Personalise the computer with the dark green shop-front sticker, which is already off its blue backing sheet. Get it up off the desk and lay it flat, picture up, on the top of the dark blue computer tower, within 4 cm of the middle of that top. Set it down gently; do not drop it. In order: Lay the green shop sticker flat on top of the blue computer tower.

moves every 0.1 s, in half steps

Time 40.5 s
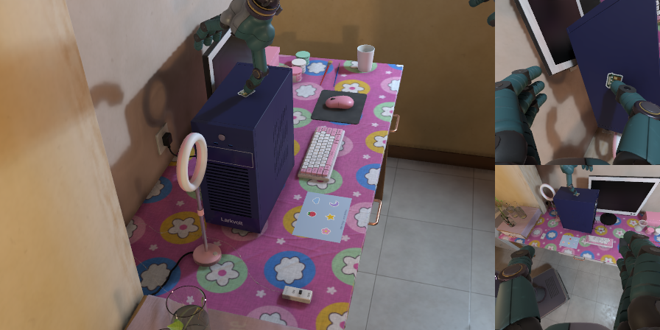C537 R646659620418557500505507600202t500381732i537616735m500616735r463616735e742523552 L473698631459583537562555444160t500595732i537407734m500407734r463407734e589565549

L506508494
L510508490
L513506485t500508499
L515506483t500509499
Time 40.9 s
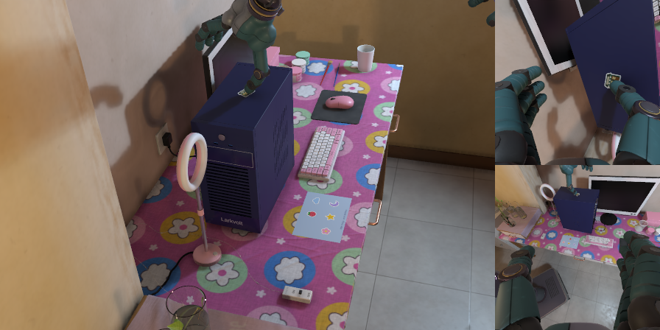C537 R645659620418557500505507600202t500381732i537616735m500616735r463616735e742523553 L474698630459583538561556444158t500594732i537407734m500407734r463407734e589563548

L513504485
L512504486t500509498
L513500485
L513498485
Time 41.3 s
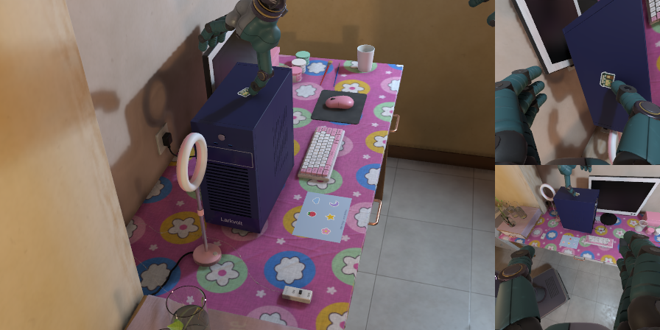C537 R645659620418557500505507600202t500381732i537616735m500616735r463616735e742523553 L477697628459583538561556444162t500597732i537407734m500407734r463407734e590560546

L509496489t500507499
L503498492t500505500
Lt500502500
Lt500501500
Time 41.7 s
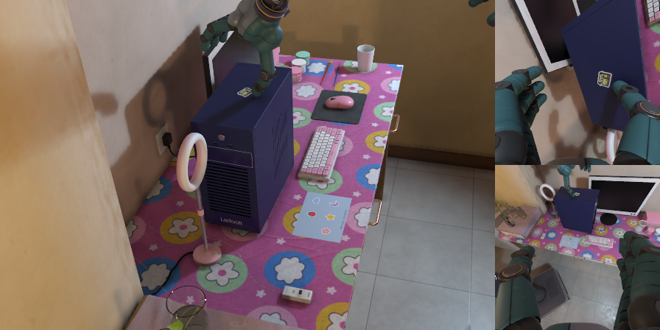C537 R645659620418557500505507600202t500381732i537616735m500616735r463616735e742523553 L478697627459583538561556444165t500600731i537407734m500407734r463407734e590558544

Lt500500501
Lt500499500
Lt500499500
L504490493503500503500t500505500i500493500m500493500r500494500
L512472483506500506500t500513499i500488500m500488500r500488500
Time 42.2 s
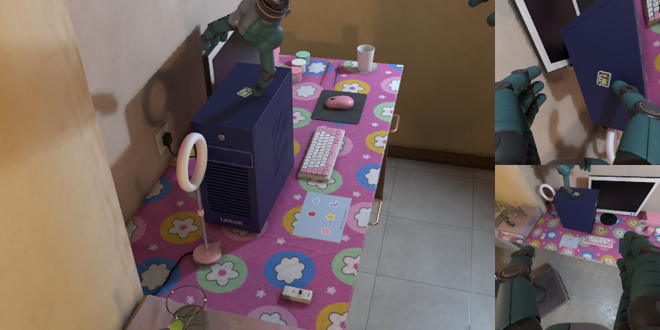C537 R645659620418557500505507600202t500381732i537616735m500616735r463616735e742523553 L479696626458582539560557445171t500602732i537403735m500403735r463403734e590557544

L522456474507500507500t500513500i500487500m500487500r500484500
L529450467507500507500t500514500i500483500m500483500r500490501e493440452
L533452463507498507500t500508501r500492501
L533460463507498504500t500504501i500493500m500493500r500493500
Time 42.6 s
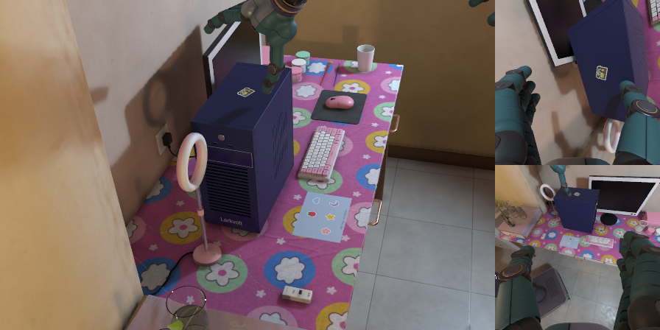C537 R646659620418557499504507600202t500381732i537616735m500616735r463616735e742523553 L485685621451576543556565449202t500618732i537384734m500384734r463387735e584541529

L529466464507500504500t500502500e444456421
L528470463507502504500e462468437
L532466467507502504500e476472446
L538460464508500506500
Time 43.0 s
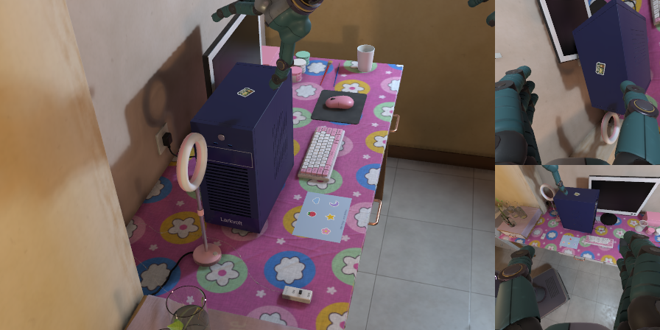C537 R645659620418557499504507600202t500381732i537616735m500616735r463616735e742523553 L492676614447570548552571453202t500619731i537383735m500383735r463383734e573531510

L542458460508500509500
L530470471506500506500
L509488486
hold
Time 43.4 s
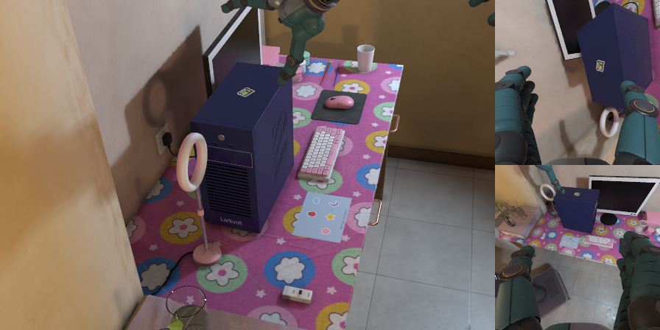C537 R645659620418557500505507600202t500381732i537616735m500616735r463616735e742523553 L497671609444566550549575456202t500619731i537383735m500383735r463383734e572526502

hold
hold
hold
L504496493
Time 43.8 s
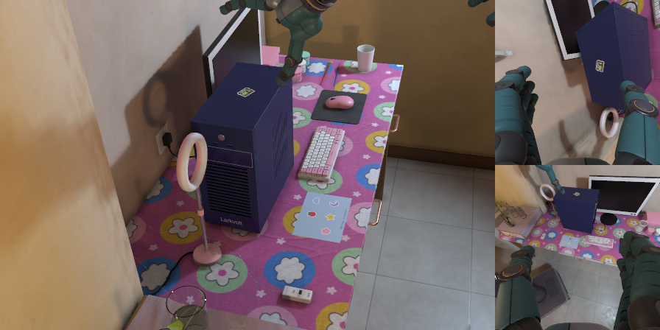C537 R645659620418557500505507600202t500381732i537616735m500616735r463616735e742523553 L496672610444567550549575455202t500619731i537383735m500383735r463383734e572526502

L503494492
hold
hold
hold
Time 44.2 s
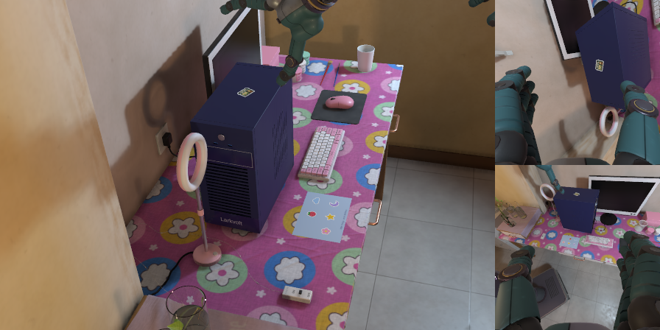C537 R645659620418557500505507600202t500381732i537616735m500616735r463616735e742523553 L497671609444567550549575455202t500619731i537383735m500383735r463383734e572526502

L500498497
hold
hold
hold
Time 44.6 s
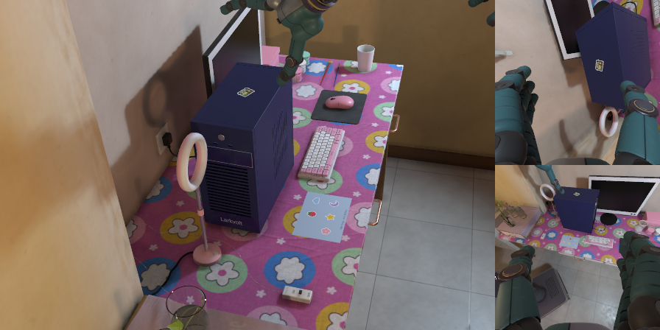C537 R645659620418557500505507600202t500381732i537616735m500616735r463616735e742523553 L497671609444567550549574455202t500619731i537383735m500383735r463383734e572526502

hold
hold
hold
hold
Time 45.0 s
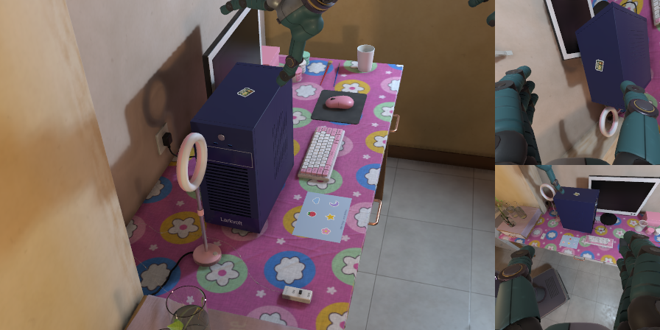C537 R645659620418557500505507600202t500381732i537616735m500616735r463616735e742523553 L497671609444567550549574455202t500619731i537383735m500383735r463383734e572526502

done
